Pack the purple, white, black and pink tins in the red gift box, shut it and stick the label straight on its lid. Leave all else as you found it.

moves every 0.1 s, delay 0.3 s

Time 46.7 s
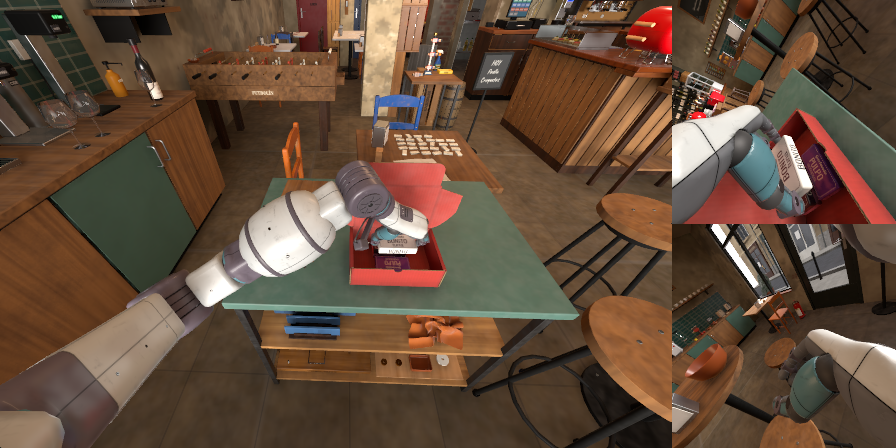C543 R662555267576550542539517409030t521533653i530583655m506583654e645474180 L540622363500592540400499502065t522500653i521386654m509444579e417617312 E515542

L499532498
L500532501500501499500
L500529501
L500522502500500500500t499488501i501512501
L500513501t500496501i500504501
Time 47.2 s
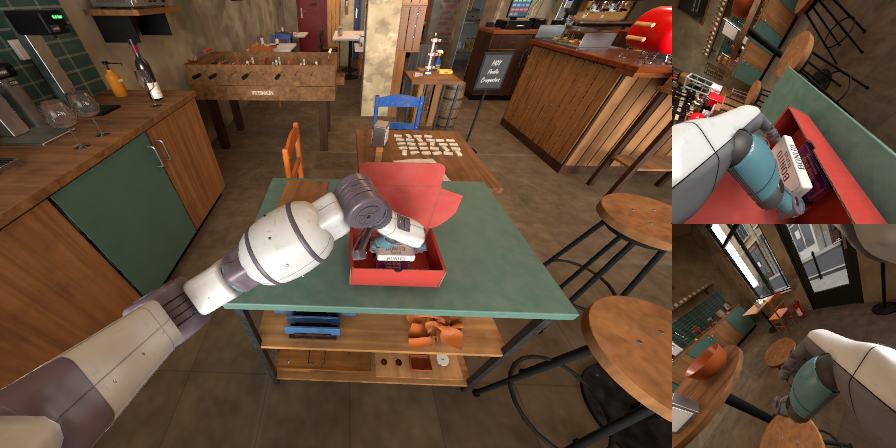C543 R662555267576550542539517409030t521533653i530583655m506583654e645474180 L540630362500592540400499503065t521500653i521386654m509444579e415620309 E515542

L500505501t500501500i500499500
L500501500
Li500499500
Lt500501500
Lt500503500i500497500
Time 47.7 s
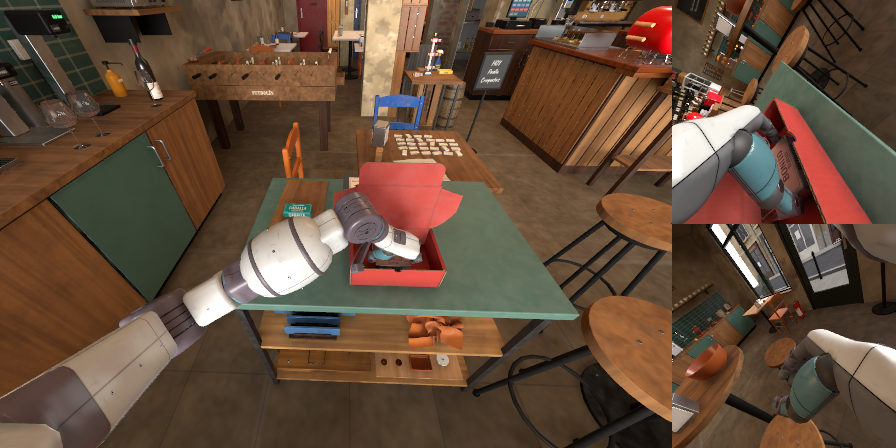C543 R662555267576550542539517409030t521533653i530583655m506583654e645474180 L540640363501592540400500503067t521502653i521385654m509444579e414623305 E515542

L500500500t500507500i500493500m500501504
Lt500508499m500501508
Lt500504500i500494500m500502509
Lm500500508
L500499500m500500506
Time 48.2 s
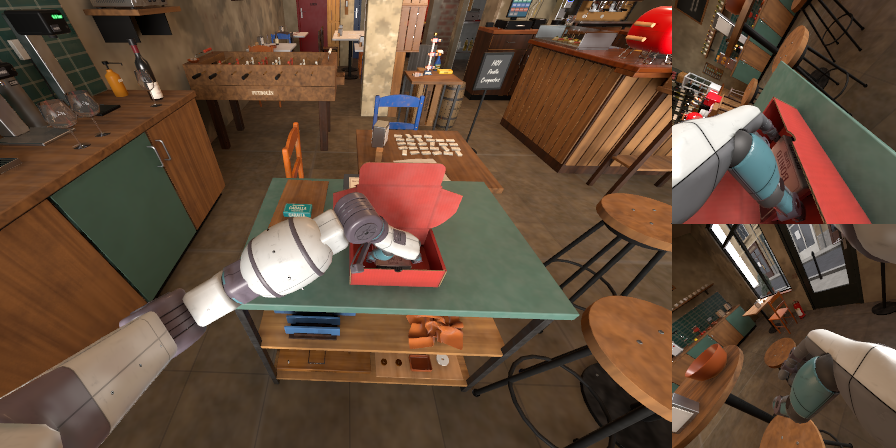C543 R662555267576550542539517409030t521533653i530583655m506583654e645474180 L540640363501592540400500503076t521508653i521377654m509445581e414623305 E515542

L500492496
L500482492
L500471488i500499500
L498463484
L490462484498498498500
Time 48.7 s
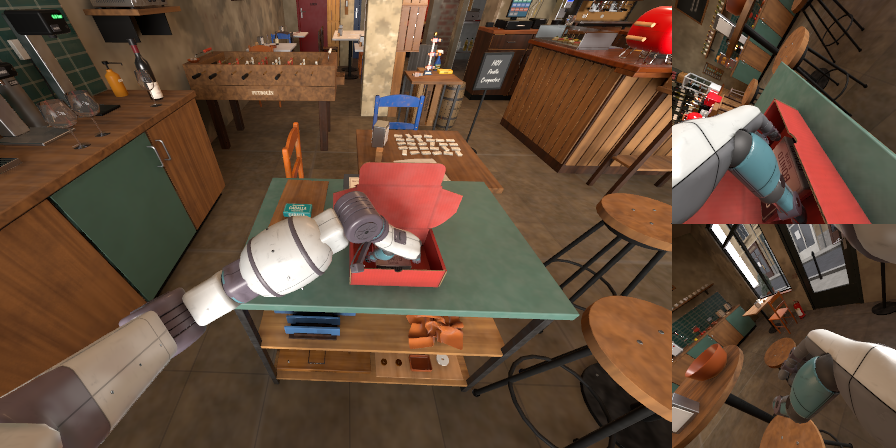C543 R662555267576550542539517409030t521533653i530583655m506583654e645474180 L540638361501592540400500503079t521511653i521375654m509446592e414623305 E515542

L480465486497495497500
L469475491495493495500
L463486497494491494500
L467495500494492494500
L477498501496494496500
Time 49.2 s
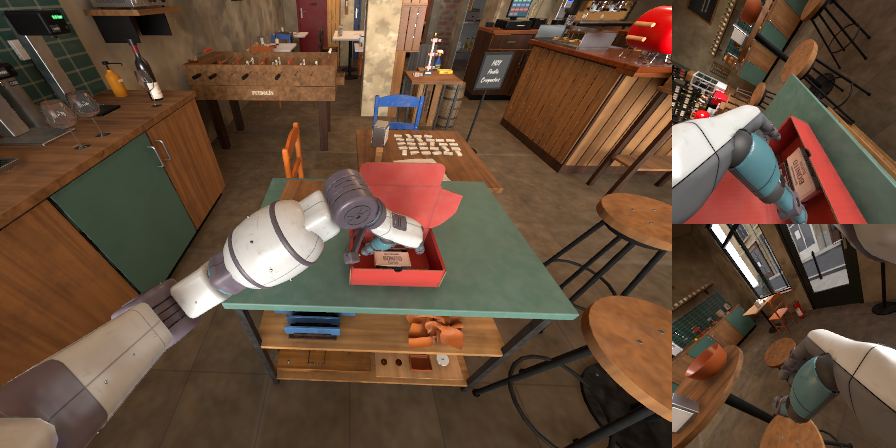C543 R662555267576550542539517409030t521533653i530583655m506583654e645474180 L534620354502592538400503498080t521510653i521374654m509446592e411619308 E515542

L489500500
L497500501
hold
hold
hold
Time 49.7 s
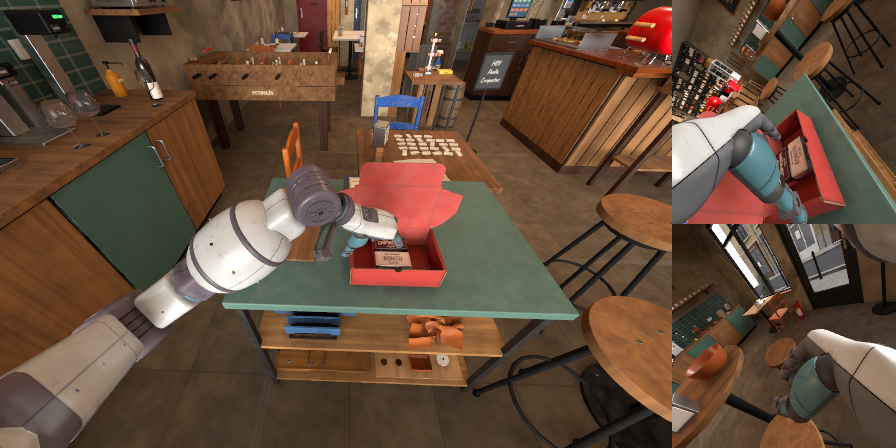C543 R662555267576550542539517409030t521533653i530583655m506583654e645474180 L522617353506595532401511488080t521511653i521374654m509446592e399620302 E515542

hold
R500502501501500501500
R499504501501500503500
R499506502502499504500
R498508503502499506500
